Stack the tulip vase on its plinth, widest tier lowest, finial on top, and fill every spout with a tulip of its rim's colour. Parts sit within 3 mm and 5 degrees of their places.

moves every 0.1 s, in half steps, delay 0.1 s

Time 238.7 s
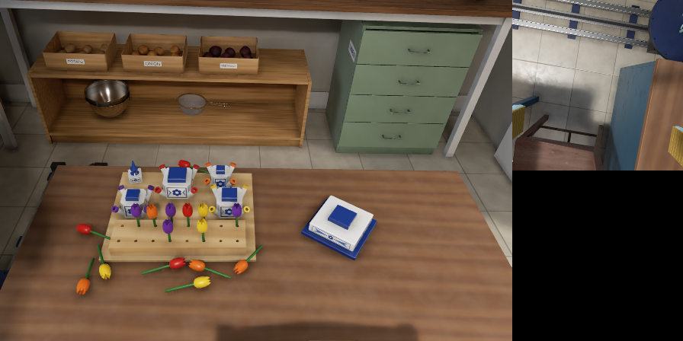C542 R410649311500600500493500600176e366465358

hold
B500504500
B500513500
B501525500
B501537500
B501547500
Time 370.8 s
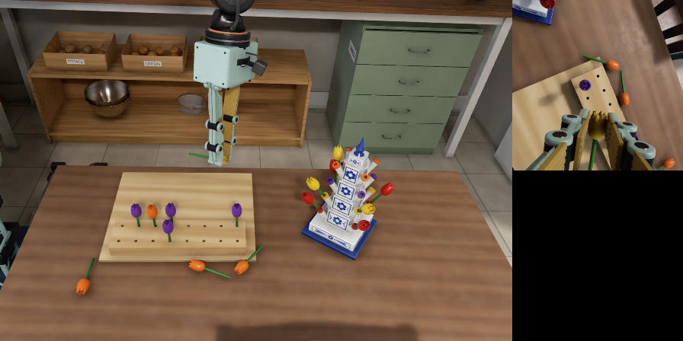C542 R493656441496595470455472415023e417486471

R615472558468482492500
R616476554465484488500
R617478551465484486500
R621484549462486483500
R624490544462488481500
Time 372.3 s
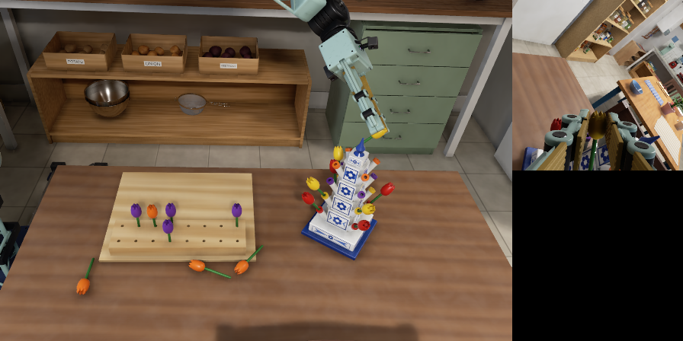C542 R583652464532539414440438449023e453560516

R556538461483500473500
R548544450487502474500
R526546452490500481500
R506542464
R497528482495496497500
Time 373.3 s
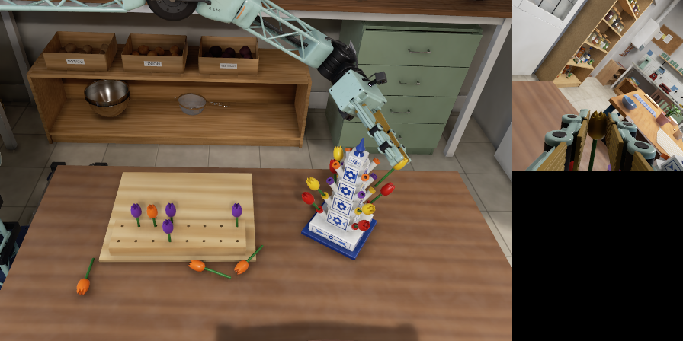C542 R593664452536524410428446457023e457594511

R489516494
R485522497
R483528497
R483526495
R489520496
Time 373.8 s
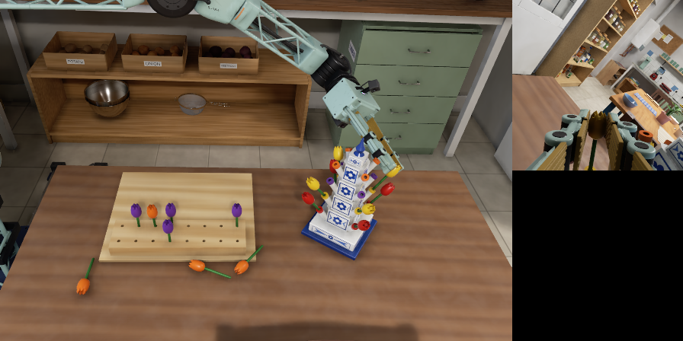C542 R590670450537523410428446457023e457592511

R494512499
R498506500
hold
hold
R500500500500500500510
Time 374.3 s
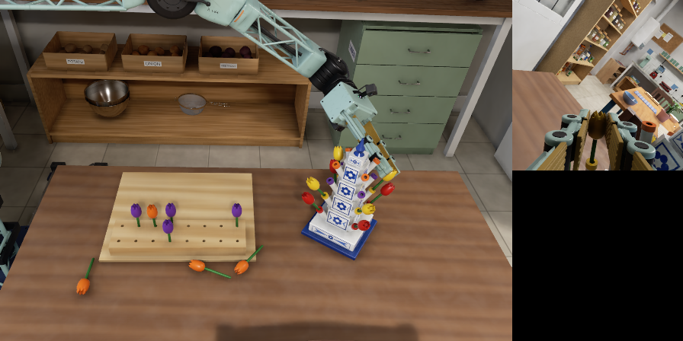C542 R589672450536524410428446457023e457593511

hold
hold
hold
hold
hold
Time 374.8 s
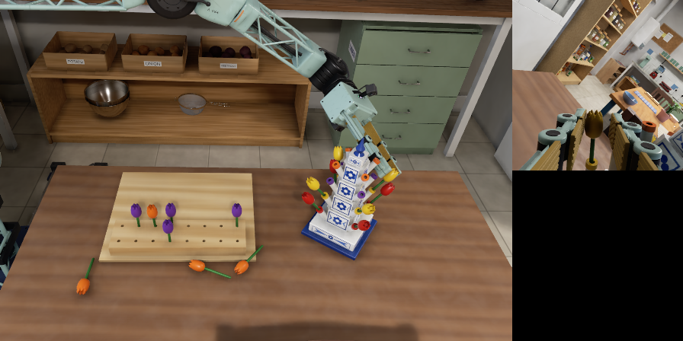C542 R589672450536524410428446457034e457593511

R490494524
R477486553502500500500
R466470582509504496500
R454460592521512490500
R433456586532522484500
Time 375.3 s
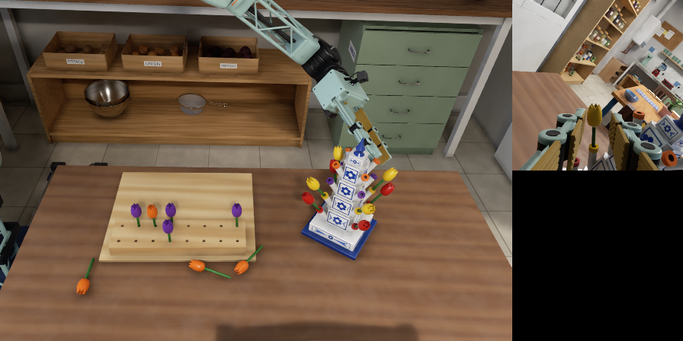C542 R583668463536526411426450455034e456584517

R411458569539532481500
R393466536543544480500
R381478504545554481500
R380494476543562482500
R380504457539568482500
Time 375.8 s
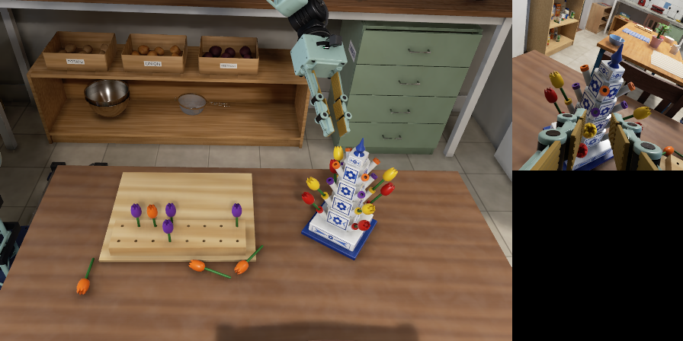C542 R556660474517551416406483471034e449551523

R388516444536572485500
R394522434532572486500
R401532429528572489500
R405540424525572491500
R414550422519568494500
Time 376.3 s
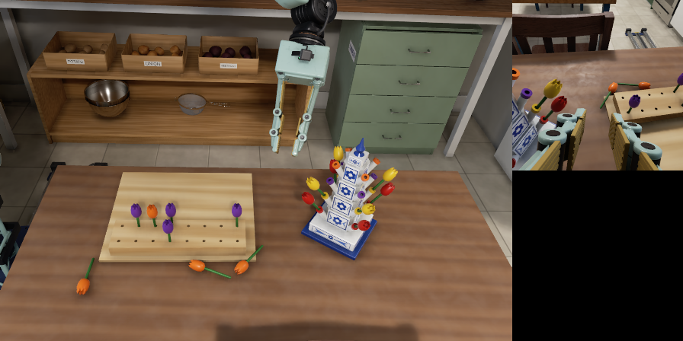C542 R526666457481573434405502530034e447535505

R421554423516560497500
R437556434513546502500
R452550448507530505500
R467544465
R480534477501504504500
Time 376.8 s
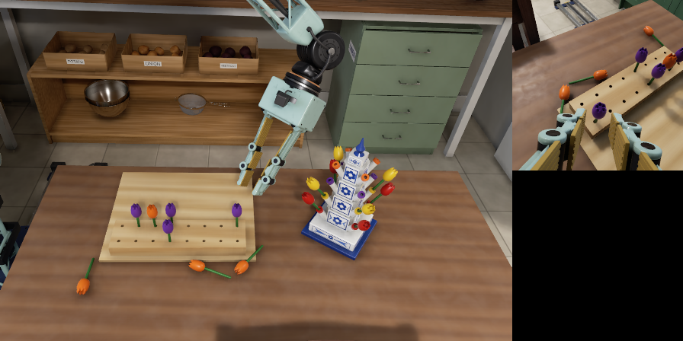C542 R508681440459579454425499566034e450540482

R490516490500502502500
hold
hold
R500500500
R498504498500500498500
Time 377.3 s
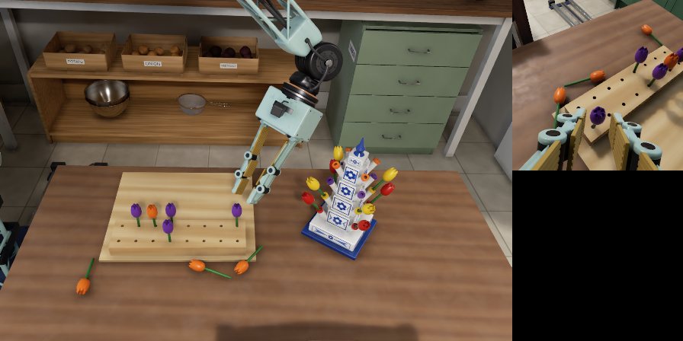C542 R507684438458579455425498567034e451543479

R488514492497500494500
R481528485494500491500
R481532483495500493500
R485528484
R489522486
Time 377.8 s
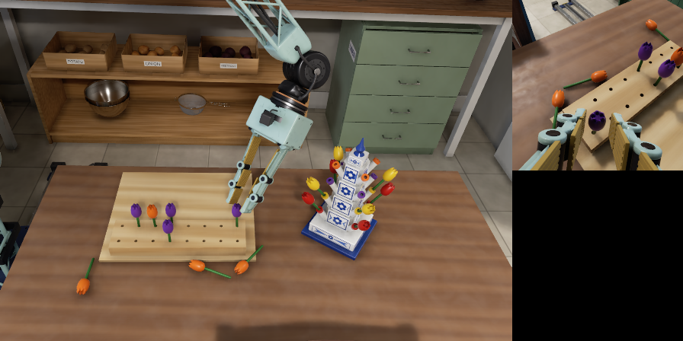C542 R503690435461579452426504567034e450541479

R492518489
R495508495
hold
hold
hold
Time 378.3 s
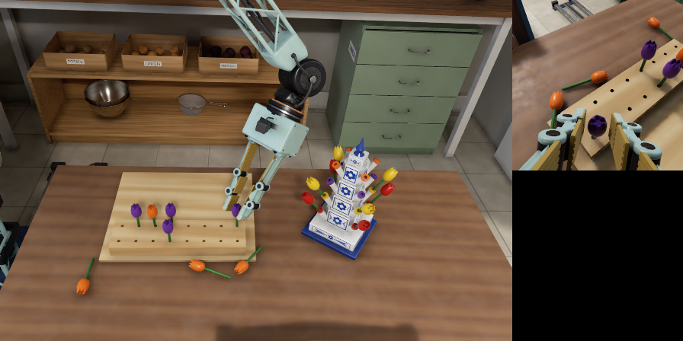C542 R501693433461579452426504567034e451542477

R500500500500500500483
R500500500
hold
hold
hold
hold
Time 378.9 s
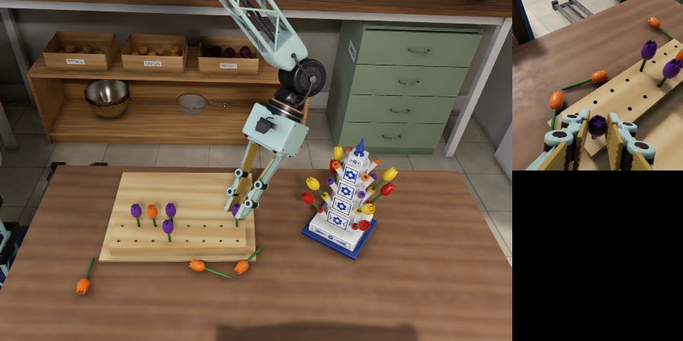C542 R501693433461579452426504567023e451542477

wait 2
R500472502
R501440504500500498500
R505418507501500494500
R517416513504502491500
R543416525509506484500
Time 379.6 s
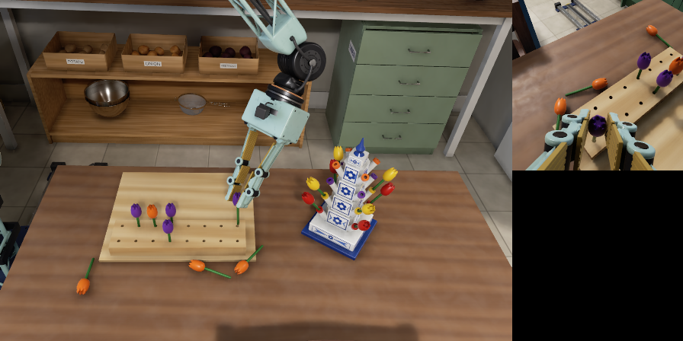C542 R502682434464580452425506566023e447532478

R567418532514510475500
R582420534517510468500
R588426526518510464500
R592428511519512462500
R593432495519512462500
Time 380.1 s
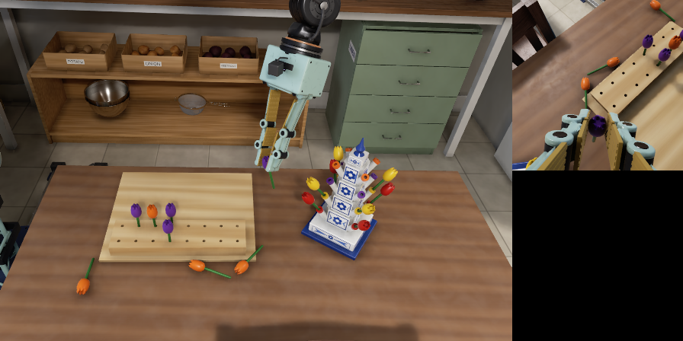C542 R520659442481591463433515573023e439515478

R579452475515512469500
R564474462510510476500
R547504469505506483500
R530518484
R517518495499500494500
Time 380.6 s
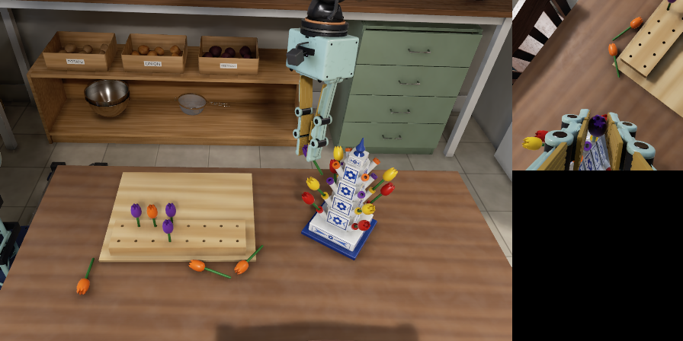C542 R539649436499597475446520581023e436511469

hold
hold
R502502502
R507506503
R511514504
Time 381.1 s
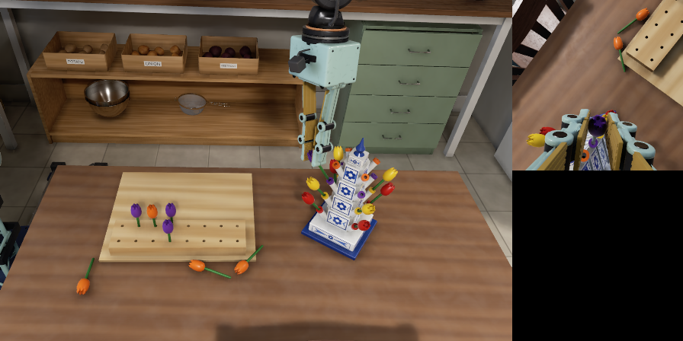C542 R541651436502597475446522581023e437513469

R515522503
R517528503
R517528503
R511518502
R506512501
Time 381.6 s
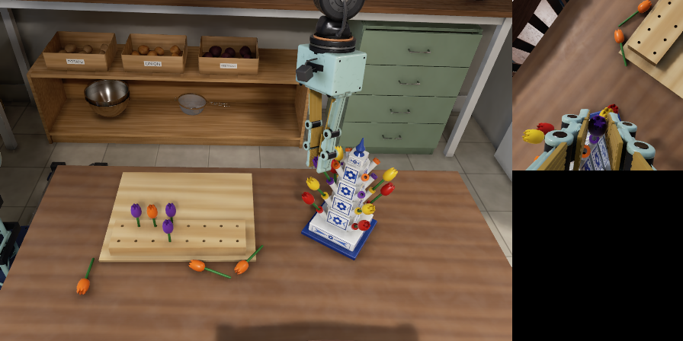C542 R545657437501597475446522581023e440520469

hold
R500500500
hold
hold
R500500500500500500511
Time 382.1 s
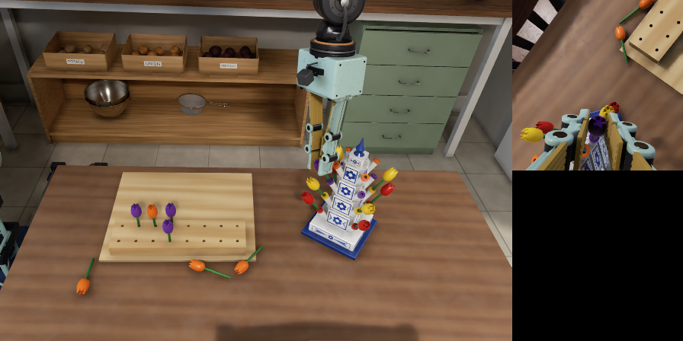C542 R546658437502597475446522581023e441520469

hold
hold
hold
hold
hold
R485476497
